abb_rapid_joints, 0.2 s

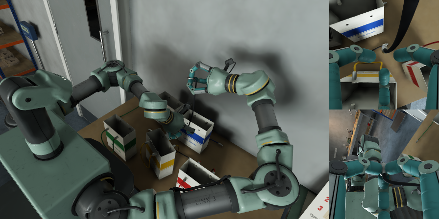R joints 108 47 -86 86 -44 71 -70, 517 -90 1372, -1 94 -34, -8 -34 -94, 6, tips 0 -12 132, 10 5 132, -9 4 133. L joints 94 5 -88 111 -157 105 -6, 496 -116 1122, 57 -23 -79, 7 -94 32, 30, tips 0 24 133, 19 -12 132, -20 -11 132. Torso joints 452. Base. Camera -44 -408 1801, 59 44 -68, 64 -76 6
T_ROB_R: MoveAbsJ [108.2,46.7,-85.9,86.5,-44.3,71.4,-70.1], vmax, fine, tool0;
T_ROB_R: g_MoveTo 6.4;
T_ROB_R: Set_thumb [0.0,-12.1,132.3];
T_ROB_R: Set_index [10.2,4.5,132.4];
T_ROB_R: Set_middle [-9.2,4.5,132.6];
T_ROB_L: MoveAbsJ [94.2,4.7,-88.2,111.0,-156.5,105.3,-6.2], vmax, fine, tool0;
T_ROB_L: g_MoveTo 30.2;
T_ROB_L: Set_thumb [0.0,24.3,133.0];
T_ROB_L: Set_index [19.3,-11.6,132.4];
T_ROB_L: Set_middle [-19.6,-11.1,132.0];
Set_torso [452.4];
Set_base [0.0,0.0,0.0];

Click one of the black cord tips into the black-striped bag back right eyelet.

T_ROB_R: MoveAbsJ [108.2,46.8,-85.9,86.8,-44.2,71.0,-69.6], vmax, fine, tool0;
T_ROB_R: g_MoveTo 8.0;
T_ROB_R: Set_thumb [0.0,3.9,118.2];
T_ROB_R: Set_index [-13.9,-8.2,110.0];
T_ROB_R: Set_middle [14.6,-8.4,110.0];
T_ROB_L: MoveAbsJ [96.1,3.7,-90.7,110.5,-155.1,102.7,-3.0], vmax, fine, tool0;
T_ROB_L: g_MoveTo 36.6;
T_ROB_L: Set_thumb [0.0,26.1,132.9];
T_ROB_L: Set_index [23.1,-13.3,132.3];
T_ROB_L: Set_middle [-23.0,-13.5,132.1];
